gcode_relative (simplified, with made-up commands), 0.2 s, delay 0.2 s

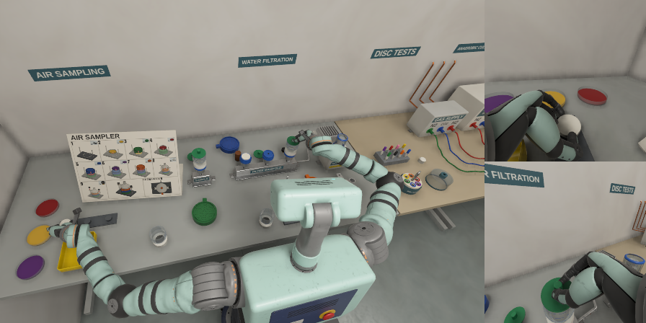R 616 -228 206, 53 47 -70, 67 -75 0, 4, tips 13 26 104, 14 48 105, 6 37 55. L 494 766 19, 74 7 -67, 10 -99 0, 22, tips 14 -15 91, 14 -62 92, 5 -37 56. Base. Camera -136 251 996, 63 -20 -75, -24 -97 6

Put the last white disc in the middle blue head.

T1 G91 G1 X0.0 Y0.0 Z0.0 A0.0 B0.0 C0.0 S6.8
T1 M100 (thumb) 0.2 -1.6 0.0
T1 M100 (index) 0.0 2.0 0.2
T2 G91 G1 X-2.0 Y-22.7 Z26.9 A-0.1 B0.1 C-3.2 S7.2
